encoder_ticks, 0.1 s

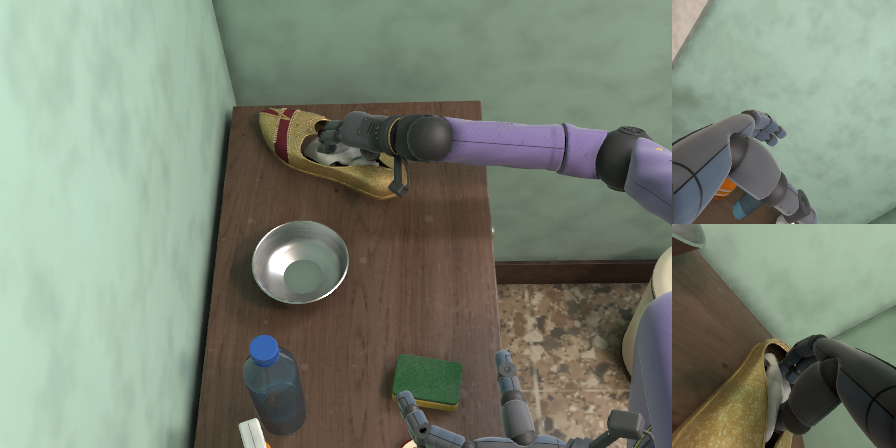R joints 28 56 -9 82 17 -49 28, 589 -631 43, 21 -39 -90, 88 -31 35, 41, tips 18 9 105, 26 66 107, 7 66 107. L joints 93 13 -54 132 23 -97 149, 457 -37 438, 43 -90 -11, -90 -44 5, 83, tips 17 11 104, 26 -92 107, 7 -92 107. Torso joints 264. Camera 515 298 1228, 6 -55 -83, -100 -2 -6
2371,2690,1943,2980,2247,1489,2368,41,18,9,105,26,66,107,7,66,107,3103,2201,1434,3548,2308,944,3748,83,17,11,104,26,-92,107,7,-92,107,264

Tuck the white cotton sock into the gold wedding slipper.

2364,2702,1951,3003,2253,1470,2373,46,19,6,105,26,67,106,7,66,106,3103,2201,1434,3548,2308,944,3748,83,17,11,104,26,-92,107,7,-92,107,264
